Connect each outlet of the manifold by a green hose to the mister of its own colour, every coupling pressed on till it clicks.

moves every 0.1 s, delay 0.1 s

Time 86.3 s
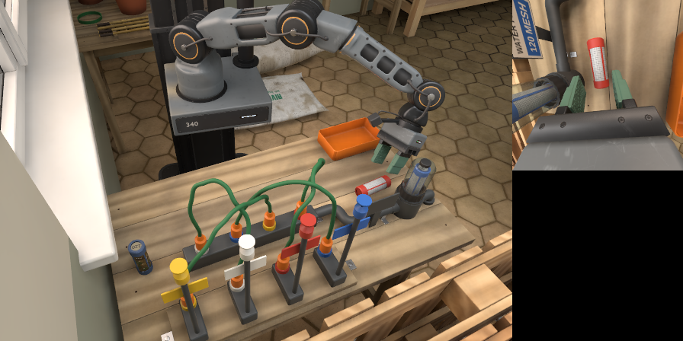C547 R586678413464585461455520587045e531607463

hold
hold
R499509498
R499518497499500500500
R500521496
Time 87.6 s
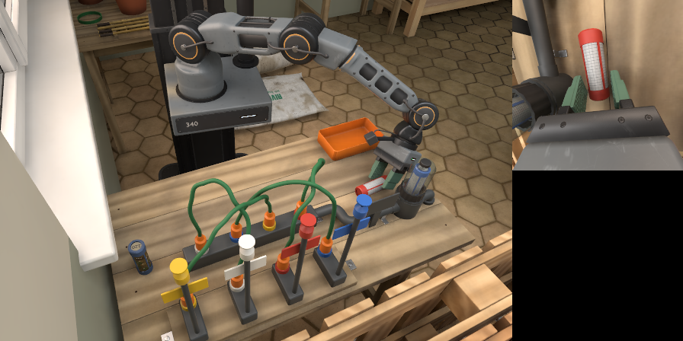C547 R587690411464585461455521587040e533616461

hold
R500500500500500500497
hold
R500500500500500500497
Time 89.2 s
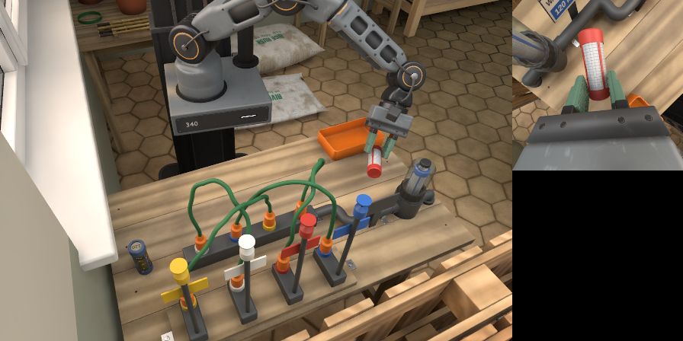C547 R579668416472580446404479518032e524589469

R488492500505462523500
R488494499505462524500
R489495497504463525500
R489496496503464526500
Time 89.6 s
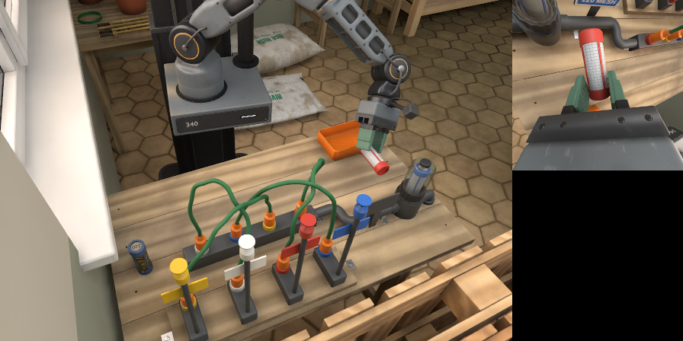C547 R574665416479576438424448462032e519581471

R490498495502464527500
R490499494501464528500
R490500493501465529500
R491501492500466530500
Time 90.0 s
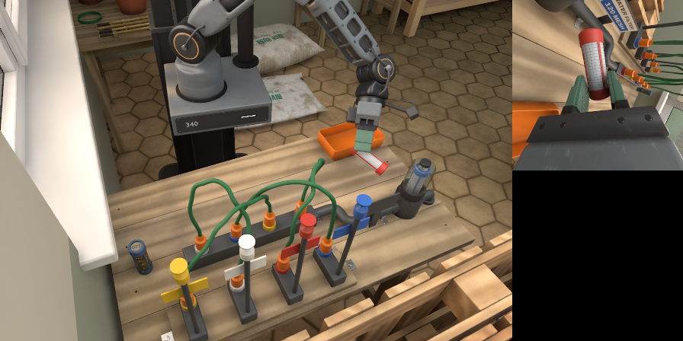C547 R569664413486570430481428433032e515577472

R492502492499467530500
R493503492498468531500
R494503492497469531500
R494504492497469532500
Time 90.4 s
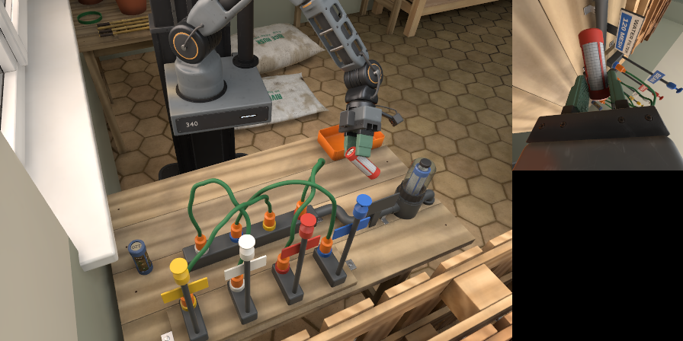C547 R566665410492563423547434442032e513575471

R495505493496470533500
R496505494495471533500
R497507496495472534500
R498508497494474533500
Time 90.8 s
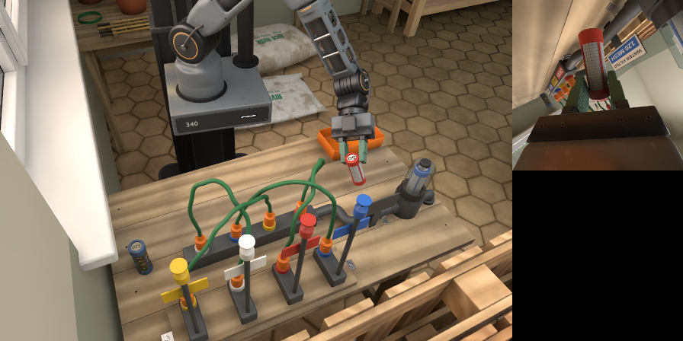C547 R564667407500555417592468478032e513576470

R499510498495480525500
R500510499497488515500
R500507500499495507500
R500503500
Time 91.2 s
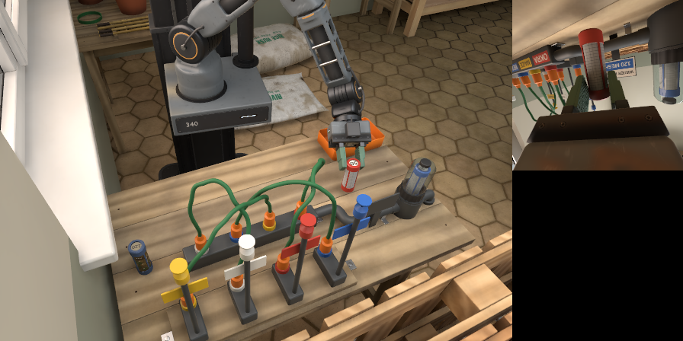C547 R564672406504551414600499505032e515578469

hold
hold
R500501500
R500503500
R500505500
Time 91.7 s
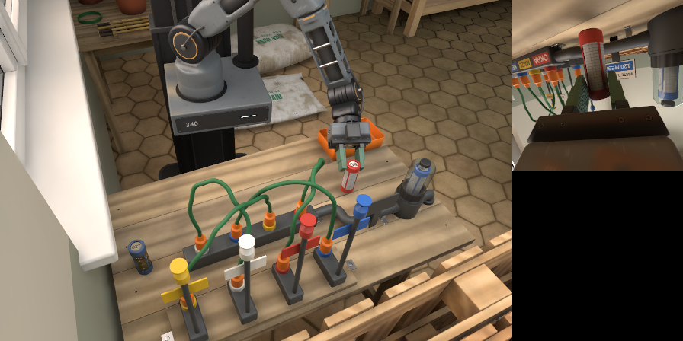C547 R564672406504551414600500505032e515579469

R500505500
R500505500
R500504500
R499503500
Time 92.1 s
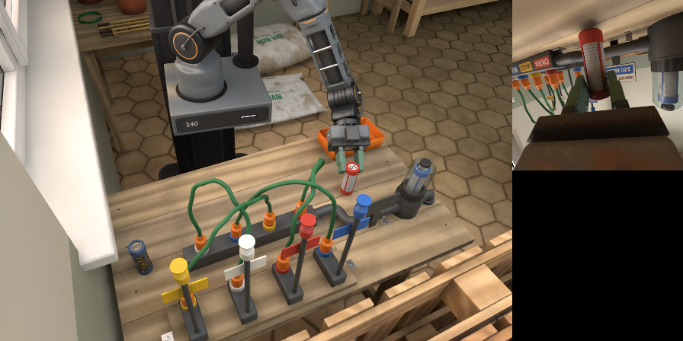C547 R564675406504551414600500505032e517580468

R499502500
R500502500
R500502500
R500502500
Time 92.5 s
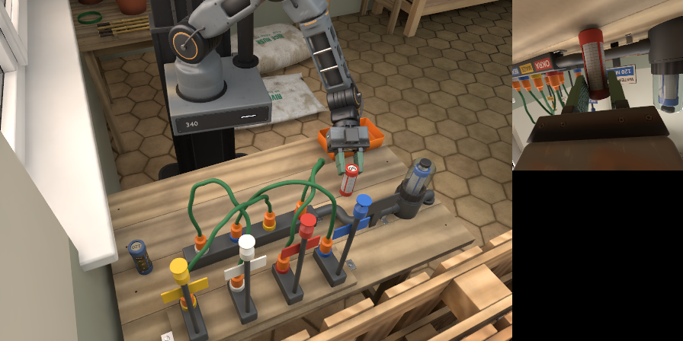C547 R564676406504551414600500505032e517581468

R500502500
R500502500
R500502500
R500502500
